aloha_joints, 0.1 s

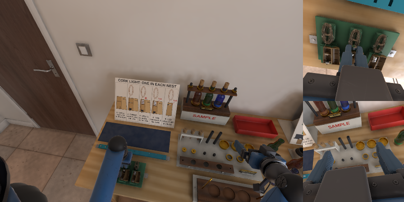R joints 31 -12 145 25 -83 -22, 452 -328 303, 82 0 -57, 0 -100 0, 94. L joints -2 -10 114 0 -105 2, 372 208 61, 0 0 -100, 2 -100 0, 11. Torso joints 742. Base. Camera 108 14 866, 67 12 -73, 18 -98 0
[-0.026, -0.169, 1.993, 0.000, -1.826, 0.042, 0.11, 0.535, -0.202, 2.526, 0.434, -1.448, -0.383, 1.00, 0.742, 0.000, 0.000, 0.000]

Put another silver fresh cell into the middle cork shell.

[-0.026, -0.181, 2.003, 0.001, -1.824, 0.036, 0.10, 0.535, -0.202, 2.525, 0.434, -1.448, -0.383, 1.00, 0.742, 0.000, 0.000, 0.000]
